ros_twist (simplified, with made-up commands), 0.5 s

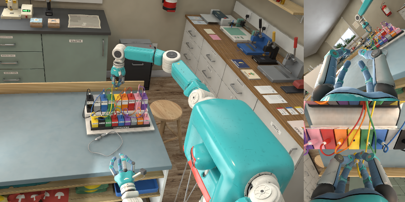R 337 -738 180, 0 0 -100, 71 -70 0, 5, tips 0 -6 121, 12 0 122, 0 13 123, -6 0 122. L 416 -152 184, 8 -96 25, -100 -8 0, 31, tips 0 22 123, 22 0 123, 0 -22 123, -22 0 123. Base. Camera 623 744 1123, -27 -78 -56, -96 24 12

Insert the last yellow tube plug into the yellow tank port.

right_twist: {linear: {x: 0.002, y: 0.039, z: -0.015}, angular: {x: -0.05, y: -0.10, z: 0.00}}
right_gripper: {position: 0.000}
right_thumb: {thumb_x: 0.000, thumb_y: 0.000, thumb_z: 0.000}
right_index: {index_x: 0.000, index_y: 0.000, index_z: 0.000}
right_middle: {middle_x: 0.000, middle_y: 0.000, middle_z: 0.000}
right_ring: {ring_x: 0.000, ring_y: 0.000, ring_z: 0.000}
left_twist: {linear: {x: 0.000, y: 0.000, z: 0.000}, angular: {x: 0.00, y: 0.00, z: 0.00}}
left_gripper: {position: 0.031}
left_thumb: {thumb_x: 0.000, thumb_y: 0.000, thumb_z: 0.000}
left_index: {index_x: 0.000, index_y: 0.000, index_z: 0.000}
left_middle: {middle_x: 0.000, middle_y: 0.000, middle_z: 0.000}
left_ring: {ring_x: 0.000, ring_y: 0.000, ring_z: 0.000}
cmd_vel: {linear: {x: 0.000, y: 0.000}, angular: {z: 0.000}}
